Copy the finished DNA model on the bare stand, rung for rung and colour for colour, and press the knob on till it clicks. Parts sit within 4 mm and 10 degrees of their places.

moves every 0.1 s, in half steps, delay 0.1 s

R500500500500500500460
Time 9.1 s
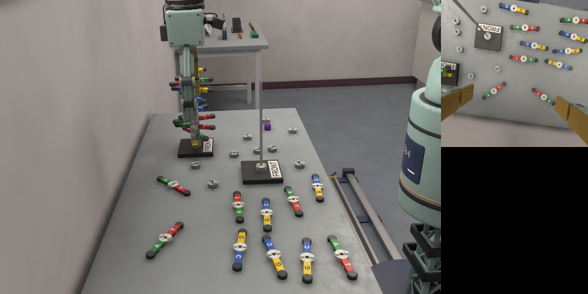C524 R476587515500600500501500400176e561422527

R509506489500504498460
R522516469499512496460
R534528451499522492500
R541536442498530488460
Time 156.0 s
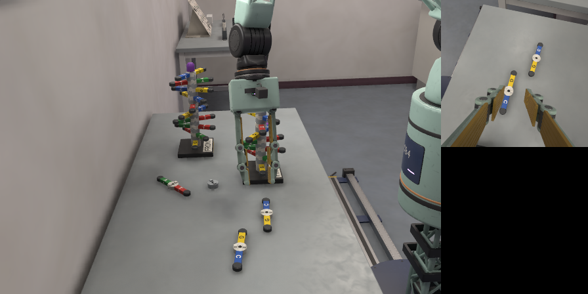C524 R517631501502592462400500495050e543437535

R519544477500516500500
R512540486500510500500
R507534495500506500500
R504520499500504500500
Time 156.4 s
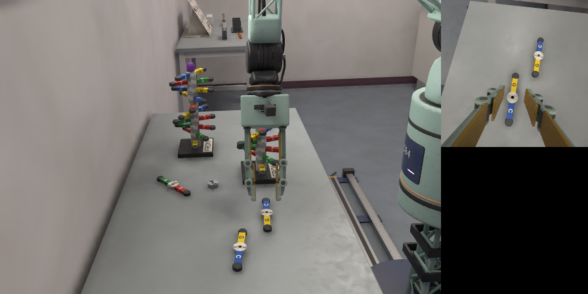C524 R520640497498593463400500506050e537443529

hold
hold
hold
R500522500
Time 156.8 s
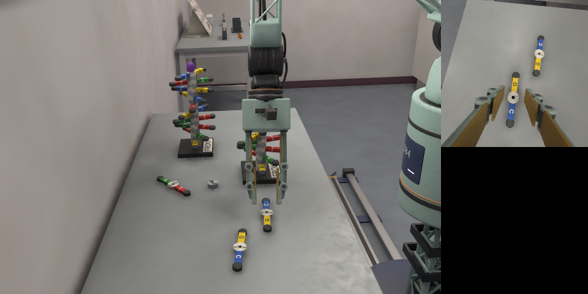C524 R521641497497593463400500507050e535445529

R502542498
R500548498
R502534500
R500516502
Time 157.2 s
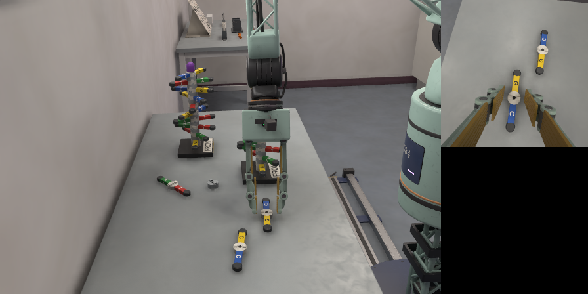C524 R521649496498593463400500507050e530452528

hold
hold
hold
R500500500500500500470
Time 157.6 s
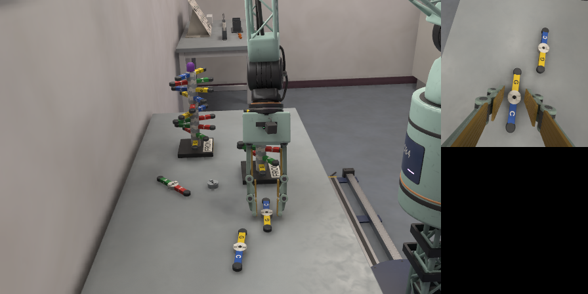C524 R521650497497593463400500507050e528454528

R500500500
hold
hold
hold
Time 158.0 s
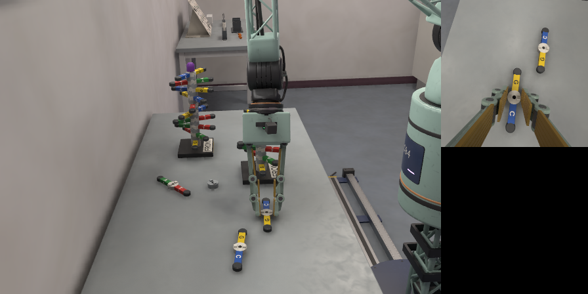C524 R521650497497593463400500507031e528454528

hold
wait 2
R503480504500494500500
R505458509500488500500
R510440515500482500500
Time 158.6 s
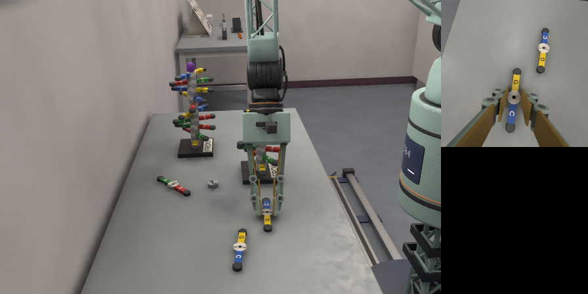C524 R521649497498593463400500506031e529453529

R511438519500476500500
R513436522500472498500
R515434524500470498500
R514430526500468498500
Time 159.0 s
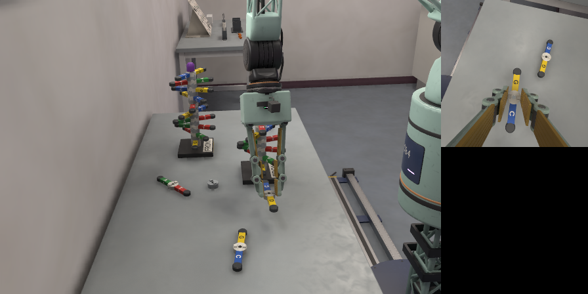C524 R523636500503593463400499490031e539441533

R514426528500466498500
R516416532500464498500
R517408534502460498500
R513400541502458498500
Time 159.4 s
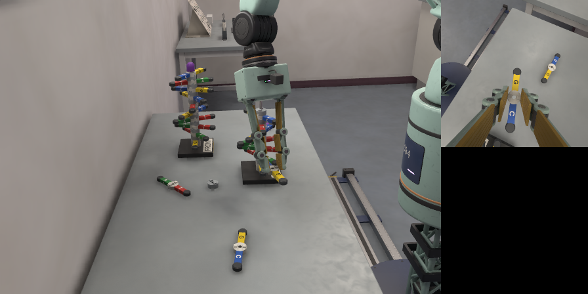C524 R526620506511593464405498468031e552429537

R510398547501458496500
R505398554501460496500
R502402560501460496500
R495408569501458496500
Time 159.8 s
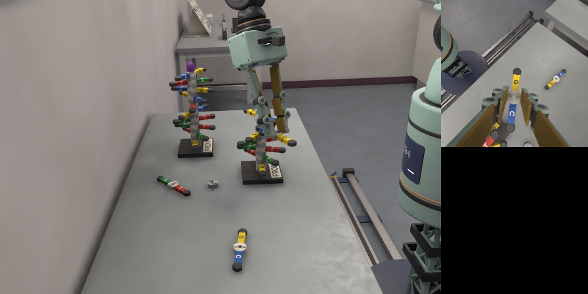C524 R528599516520593469418498442031e568417541

R490414578501458496500
R485426585501458496500
R486438591502458498500
R482452593502458498500
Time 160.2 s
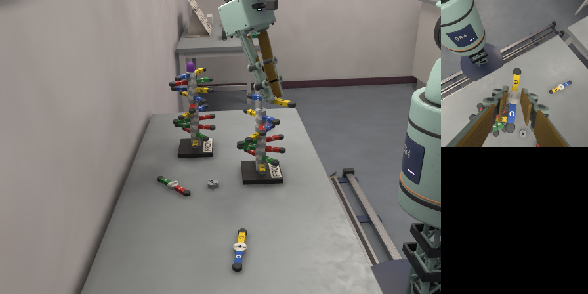C524 R527581531528593476438499421031e577412546

R484462593504458497500
R486478577504464497500
R490492558504474497500
R494502533504484499500
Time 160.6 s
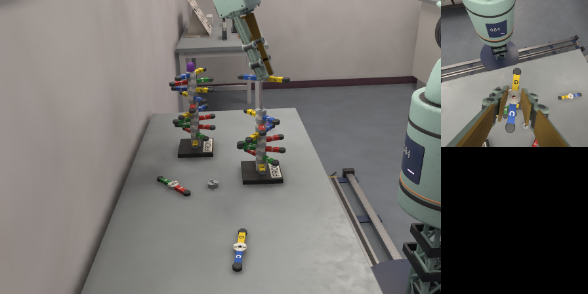C524 R523573550534593484462499408031e578412551

R496506515
hold
hold
hold
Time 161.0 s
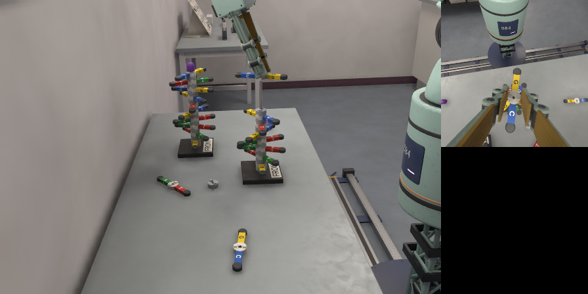C524 R523574554535593488468500405031e576412551

R500502500
R500506500
R500510500
R500512500
